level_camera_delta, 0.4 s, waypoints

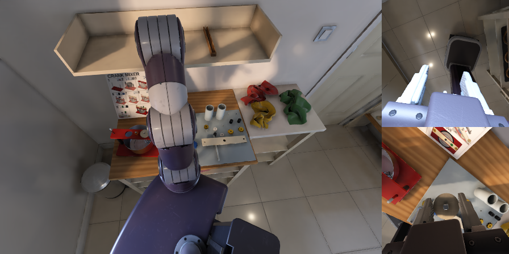R -89 606 525, -2 97 23, 60 -18 78, 46. L -393 599 -171, 0 100 0, 40 0 92, 60. Base. Head -67 58. Camera 892, 0 85 53, 100 0 0

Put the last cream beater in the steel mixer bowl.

R383491456495450500490 L500500500500500500500 B500500500 E501500
